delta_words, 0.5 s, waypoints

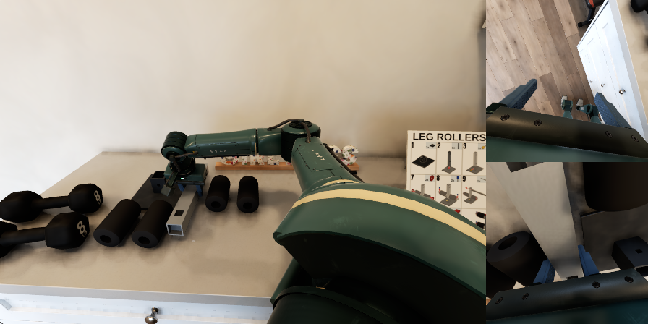R -165 413 520, 1 94 33, -100 -1 6, 40. L -459 247 -70, -23 96 17, 58 0 81, 110. Base. Head -54 30. Camera 460, 0 50 87, 100 0 0

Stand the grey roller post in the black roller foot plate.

R left 39 up 91 away 19 tipnear 17 cw 19 tipleft 19 close 10 L near 1 tipaway 0 B500500500
